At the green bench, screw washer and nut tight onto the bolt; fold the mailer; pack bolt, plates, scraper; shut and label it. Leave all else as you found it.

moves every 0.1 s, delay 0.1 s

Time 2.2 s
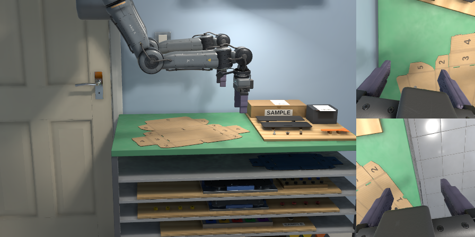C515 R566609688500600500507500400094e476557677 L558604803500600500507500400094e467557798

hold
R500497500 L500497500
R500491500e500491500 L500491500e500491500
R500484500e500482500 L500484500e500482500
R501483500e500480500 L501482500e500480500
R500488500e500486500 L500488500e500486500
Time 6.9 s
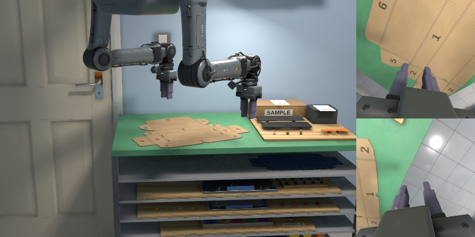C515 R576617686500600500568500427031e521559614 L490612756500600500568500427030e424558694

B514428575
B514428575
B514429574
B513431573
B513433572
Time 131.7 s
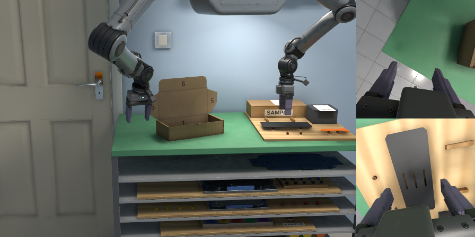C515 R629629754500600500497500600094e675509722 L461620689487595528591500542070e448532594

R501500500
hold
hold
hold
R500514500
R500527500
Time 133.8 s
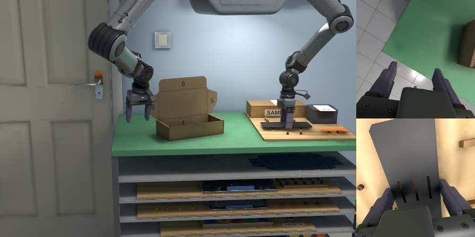C515 R630644754500600500498500600090e670520720 L461620689487595528591500542070e448532594

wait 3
R500477500
R498454501500499500500
R494452504500498500500
R484463506500496500500
R469477510500491500500
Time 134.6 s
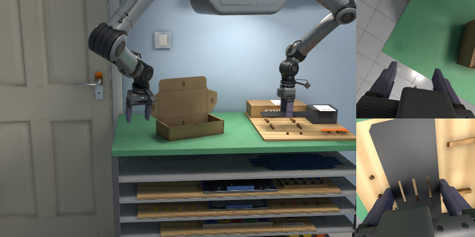C515 R629629755500600500497500600089e675510722 L461620689487595528591500542070e448532594

R459489514499486500500
R452496516499484500500
R450499516500484500500
R449500512501485500500
R450501507500486500500
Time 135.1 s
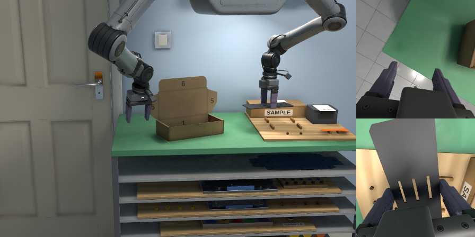C515 R607623762500600500472500596089e664520728 L461620689487595528591500542070e448532594

R450502501500490500500
R449502496500495500500
R448503490
R448504486
R448504483
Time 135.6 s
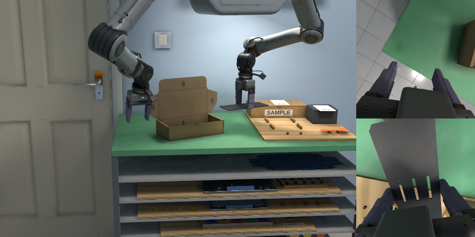C515 R579624762500600500458500591089e644534734 L461620689487595528591500542070e448532594

R449504481
R450505480
R449505480
R450504480
R450504480
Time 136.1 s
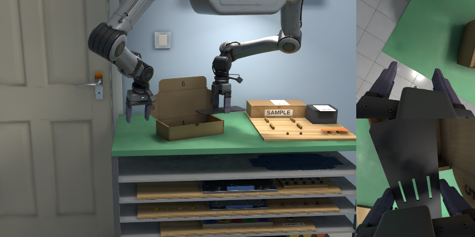C515 R550626752500600500458500591089e621543735 L461620689487595528591500542070e448532594

R450504480
R449504480
R449504480
R453504482
R471502489
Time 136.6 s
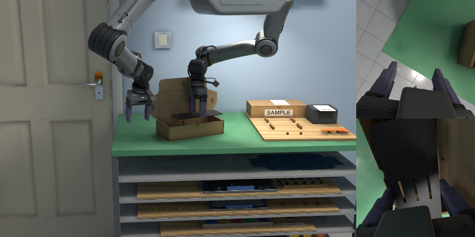C515 R522629741500600500458500591089e595546732 L461620689487595528591500542070e448532594

hold
R502500500
hold
R500502500
R501514501
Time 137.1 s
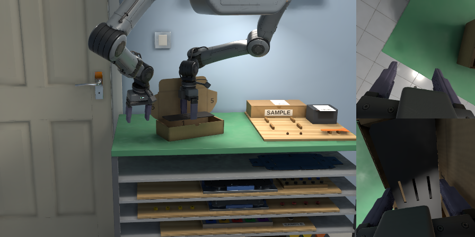C515 R515629738500600500458500591089e589546730 L461620689487595528591500542070e448532594

R502527500
R501533499
R500533500
R500527500
R500519500
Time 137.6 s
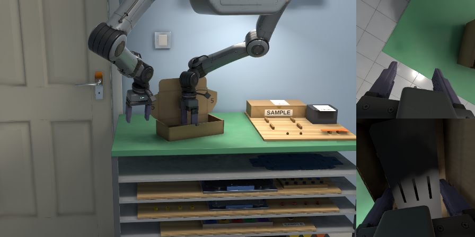C515 R515643738500600500458501591089e587546729 L461620689487595528591500542070e448532594

R500509500
R499502500
hold
R500500500
R500500500500499501500
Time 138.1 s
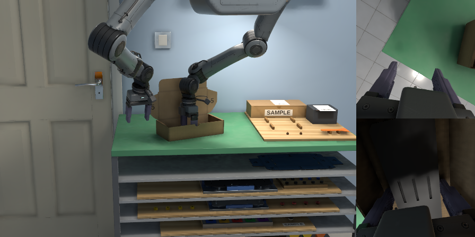C515 R515648738500600500458500591089e585546728 L461620689487595528591500542070e448532594

hold
hold
hold
hold
R501500500500500500510
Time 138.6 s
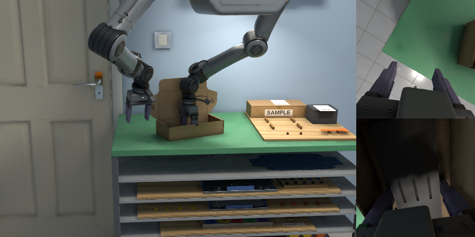C515 R515648738500600500457500590089e585546728 L461620689487595528591500542070e448532594

hold
hold
hold
hold
R499486500
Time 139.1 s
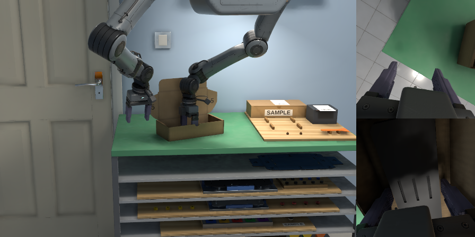C515 R515648738500600500457500590094e585546728 L461620689487595528591500542070e448532594

R499464499
R503453502
R509454504
R522467509
R537484515
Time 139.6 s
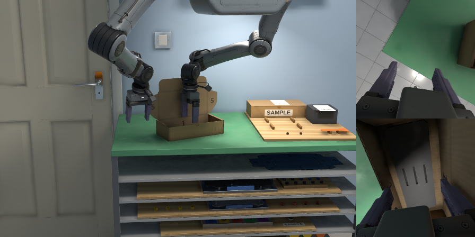C515 R517630739499600500457499590094e592546730 L461620689487595528591500542070e448532594

R548495519
R551497520
R550498519
R550498519e544489508
R550497520e545482513
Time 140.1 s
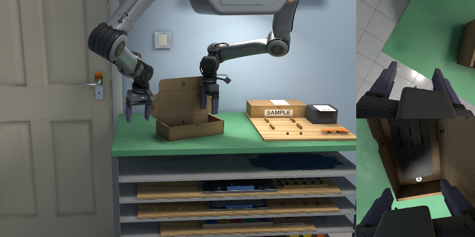C515 R538626747499600500457499590094e613545733 L461620689487595528591500542070e448532594

R550497520e544481511
R550498520
R550498519
R550497517
R549497515
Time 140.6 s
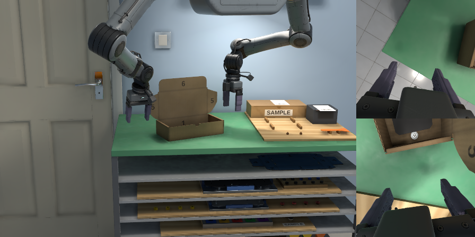C515 R569624759500600500457500590094e637536737 L461620689487595528591500542070e448532594

R549498510500501500500
R549499504500502500500
R549499498500504500500
R549499493500507500500e535477484
R549500488500508500500
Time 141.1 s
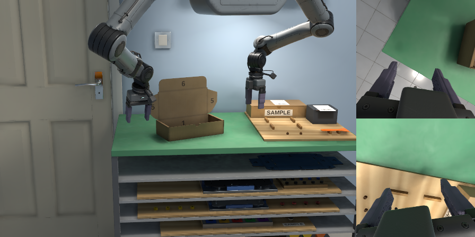C515 R596623763500600500460500592094e658524732 L461620689487595528591500542070e448532594

R549501483500508500500
R549500480500509500500
R549500478500509500500
R548501478500508500500
R548501477500508500500
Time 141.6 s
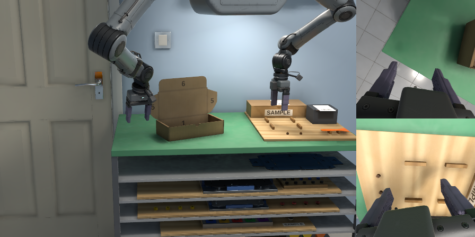C515 R624623753500600500476500597094e675506724 L461620689487595528591500542070e448532594

R549500477500508500500
R549500477500508500500
R549502478500509500500
R550504477500509500500
R548510478500506500500
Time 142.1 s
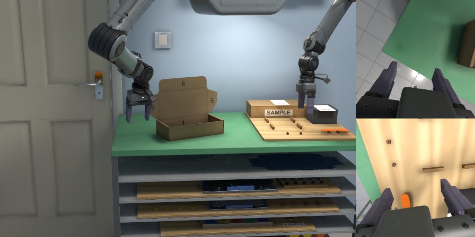C515 R650623740500600500492500600094e682487723 L461620689487595528591500542070e448532594

R543518481
R528516486
R511507494
hold
R500500501
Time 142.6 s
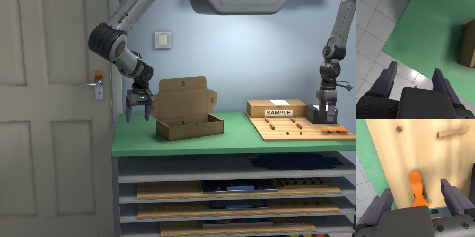C515 R669630732500600500497500600094e682486721 L461620689487595528591500542070e448532594

R500500499500500500460
R500508499500501500460
R500521498500501500460
R498526498
R499523499
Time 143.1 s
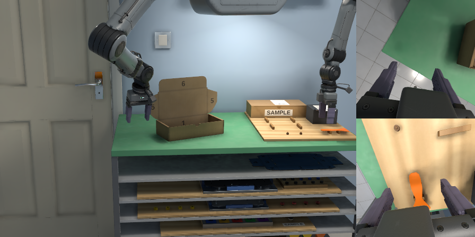C515 R669634732500600500498500600094e682490720 L461620689487595528591500542070e448532594

R500518500500500500462
R500516500
R500511500
hold
hold
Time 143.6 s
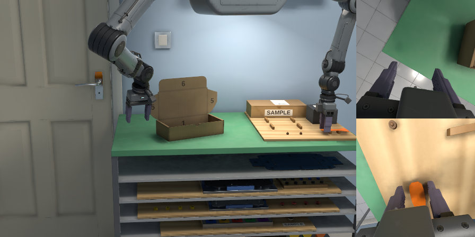C515 R668644731499600500498500600047e681501716 L461620689487595528591500542070e448532594

hold
R500500500500500500497
hold
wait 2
R500500500500500500497
hold
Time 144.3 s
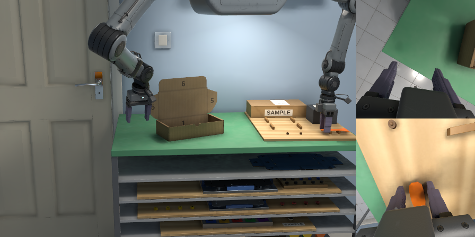C515 R669644731500600500498500600044e681501716 L461620689487595528591500542070e448532594

R500500500500500500497
hold
R500500500500500500497
hold
R500500500500500500497
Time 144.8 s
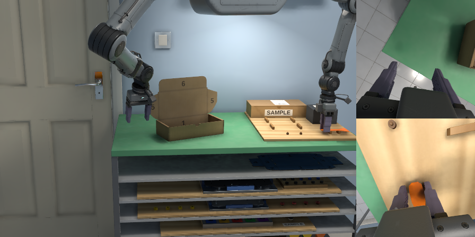C515 R669644731500600500498500600035e681501716 L461620689487595528591500542070e448532594

hold
R500500500500500500497
hold
R500500500500500500497
hold
hold
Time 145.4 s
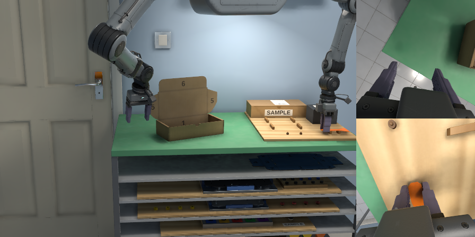C515 R669644731500600500498500600028e681501716 L461620689487595528591500542070e448532594

hold
R500478500
R499456501
R495453505
R485463506499498500500
R472477512499496500500
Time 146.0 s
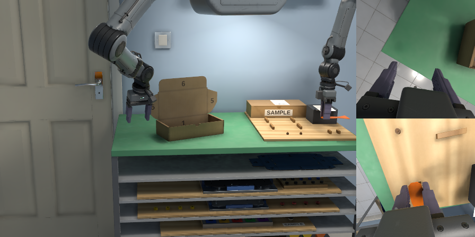C515 R667628732500600500497500600028e682486721 L461620689487595528591500542070e448532594

R462488518500494500500
R455496520500493500500
R453499522500492500500
R452500523500492500500
R452500523500493500500
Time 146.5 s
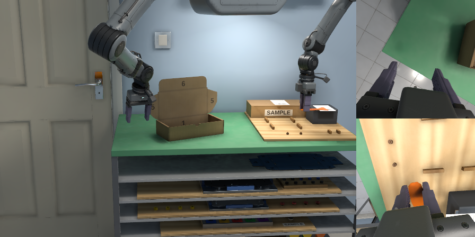C515 R645623743500600500485500599028e681488723 L461620689487595528591500542070e448532594

R452500522500493500500
R452500523500493500500
R452500523500493500500
R452500522500493500500
R452500520500493500500
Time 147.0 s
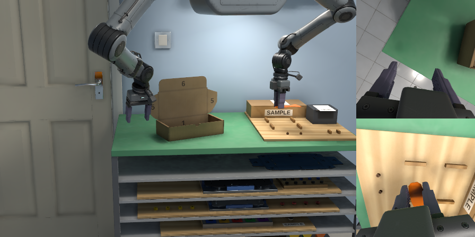C515 R618623756500600500471500596028e674509724 L461620689487595528591500542070e448532594

R453500518500493500500
R453501513500492500500
R452501508500493500500
R451502503500496500500
R451502498
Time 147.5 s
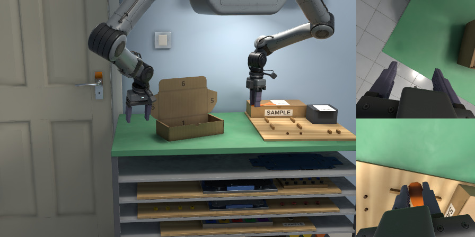C515 R591623763500600500459500591028e656527731 L461620689487595528591500542070e448532594

R452503491
R452503486
R451503483
R451504482
R451504481
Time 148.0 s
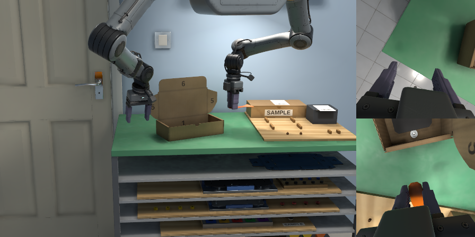C515 R564624757500600500458500591028e635538735 L461620689487595528591500542070e448532594

R451504480
R451504480
R451504481
R451503480
R451503481
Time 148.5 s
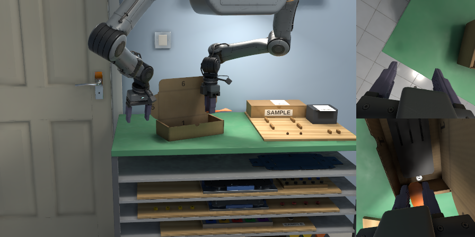C515 R537627746500600500458500591028e612545734 L461620689487595528591500542070e448532594

R451504480
R451504481
R451503481
R455503482
R473501489
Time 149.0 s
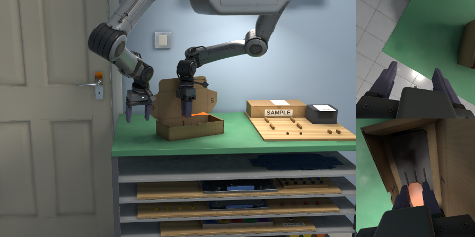C515 R510629736500600500458500591028e586545730 L461620689487595528591500542070e448532594

R492500496
hold
R500500500
R499502500
R499513499
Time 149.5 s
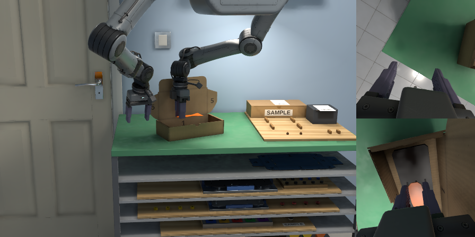C515 R505629734500600500458500591028e580544728 L461620689487595528591500542070e448532594

R498525497
R499533497500499500500
R499533499
R501527501
R500519501
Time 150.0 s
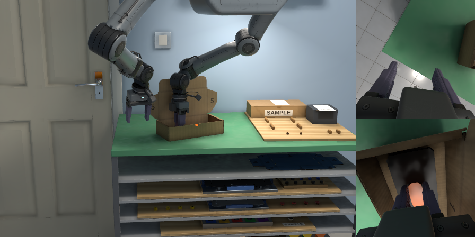C515 R505644733500600500458500591028e576544726 L461620689487595528591500542070e448532594

R500510500
hold
hold
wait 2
R501501500
R501501499
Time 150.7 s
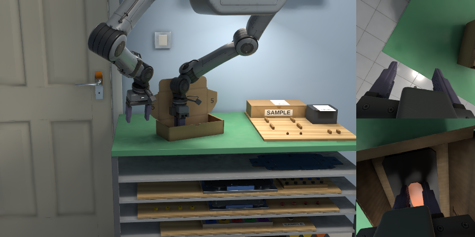C515 R505647733500600500458500591028e574544725 L461620689487595528591500542070e448532594

hold
hold
hold
hold
hold
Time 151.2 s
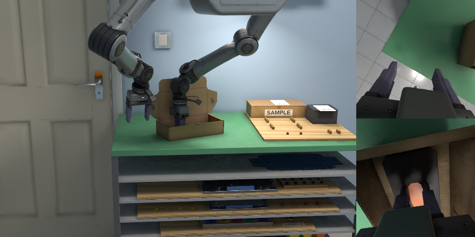C515 R505648733500600500458500591028e574544725 L461620689487595528591500542070e448532594

hold
hold
R500500500500500500528
hold
hold
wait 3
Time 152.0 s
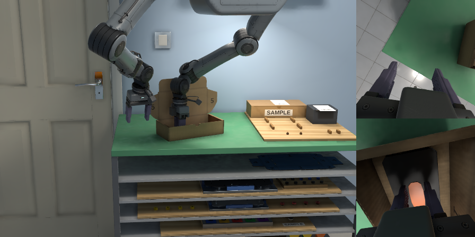C515 R505648733500600500458500591033e574544725 L461620689487595528591500542070e448532594

hold
hold
R501488498
R503467494
R505453493
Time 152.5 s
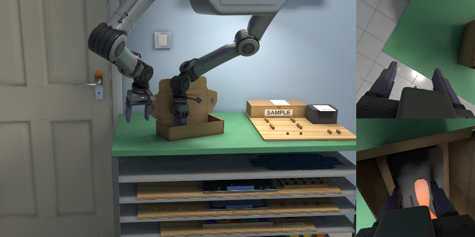C515 R505643732500600500458500591056e576544725 L461620689487595528591500542070e448532594

R507450494
R515459500501506503500e524506501
R529475511505515507500e548510502
R542487520508522510500
R547492522509525511500
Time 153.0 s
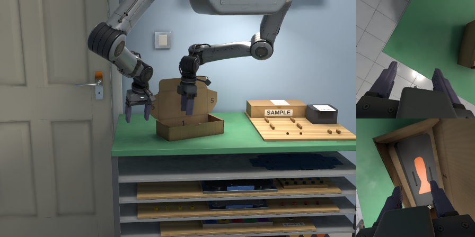C515 R515623733492600506472492596056e592548727 L461620689487595528591500542070e448532594

R547493523509525512500
R548493524509525512500
R549492524509524512500
R548492523509524513500
R547491524509524513500
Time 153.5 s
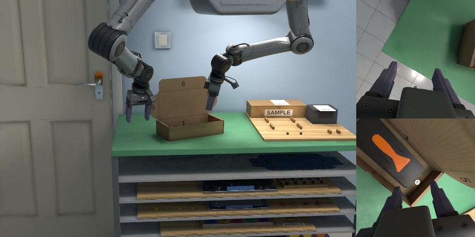C515 R541619746479593530522475594056e633543729 L461620689487595528591500542070e448532594

R548491525509525513500
R538493519508520510500e526475507
R518497510
R502499504
hold
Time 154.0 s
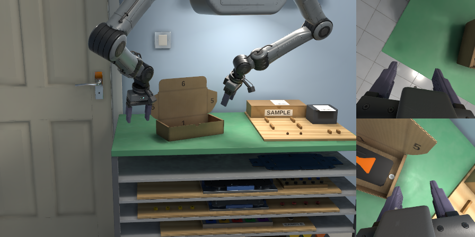C515 R559615755477585547553470579056e652528733 L461620689487595528591500542070e448532594

hold
hold
hold
R499499500
R499499501
hold
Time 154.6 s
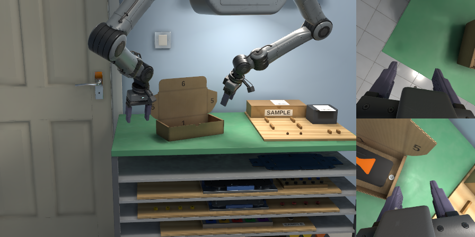C515 R559615755477585548553470579056e652528733 L461620689487595528591500542070e448532594

hold
hold
B497500500
B489500500
B484499500
R501501497 B488499500
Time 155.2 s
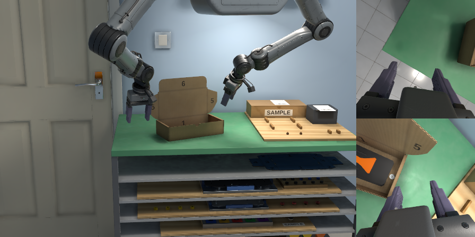C515 R560615753477585548553470579056e653528732 L462620687487595528591500542070e449532592

hold
hold
hold
hold
hold
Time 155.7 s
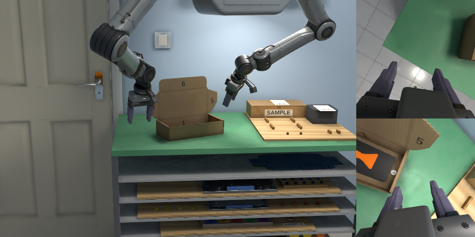C515 R561615751477585548553470579056e654528729 L463620685487595528591500542070e450532590

R500498503499499501500 L500498504501502500485
R502489518496493509500 L499489522507513500500
R505479533492486516500 L498480542513525501500
R507474539490483519500 L498475553516530501500
R504475535489482519500 L499475552516531500500
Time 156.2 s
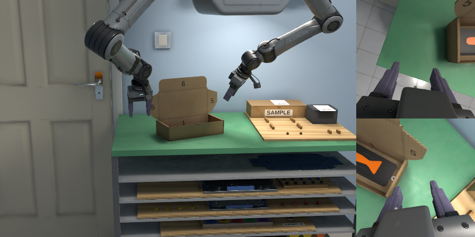C515 R562609760458583537546484588056e662520730 L463614697495590542598497518056e446531593

R496482529491477513500 L499475548516531500500
R488490527495472507500 L499477547515531500500
R479497523497468503500e469503529 L500484543510532500500
R478500518498469500500 L501491539505533499500
R486499511499480500500 L501497536502534499500
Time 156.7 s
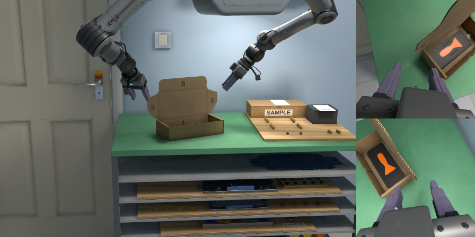C515 R557603775436577499499500600056e659512739 L463603723527578557591500458055e436531608

L501501530500532499500
L502502516499520499500
L501500505
R499501499
L500500500500500500500
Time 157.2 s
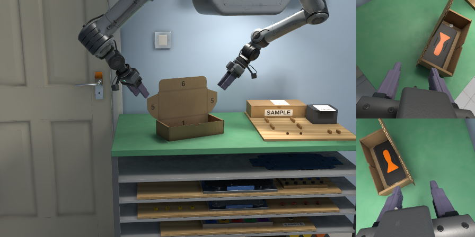C515 R555603776436577491487501599056e652513744 L463603733547577543569499427055e433532631

hold
L500500500
hold
hold
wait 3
R497506496 L506506500
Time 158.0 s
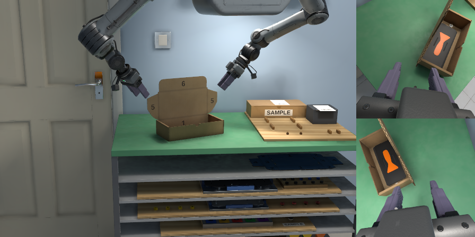C515 R554603777436577491487501599056e652513744 L463603733547577543569499427055e433532631

R493512491 L513512501
R491515489501500500500 L516515501501500500500
R492514491 L515514502
R492514490 L515514502501500501500
R492513491501500501500 L515513501
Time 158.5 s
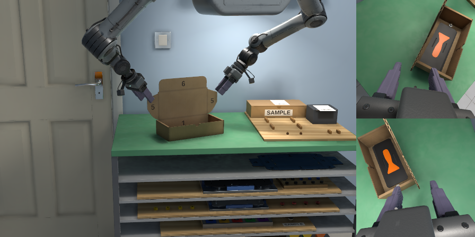C515 R551609772436577491487500599056e650517744 L469609734547577544569500427055e436536632

R496509494 L509508500
hold
L500500501
hold
R500500500500500499493 L500500500500500500493
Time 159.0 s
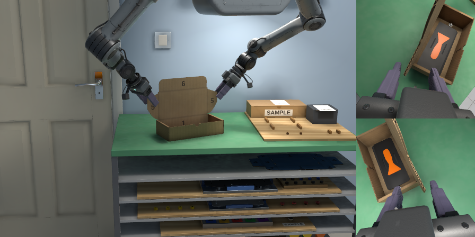C515 R549613770436576492487499599056e648519743 L474612734546577544568501427055e438538632

hold
hold
hold
R500500500500500501493
L500500500500500500493
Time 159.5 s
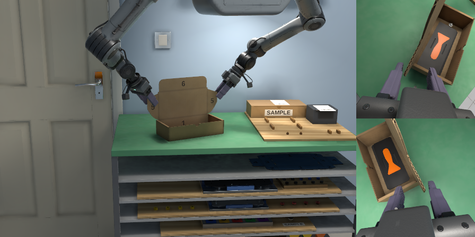C515 R549613770436577492487499599049e648519743 L474612734547577544568501427048e438538632

R501500500500500500493
L500500500500500500493
R500500500500500500493
L500500500500500500493
R500500499500500500493
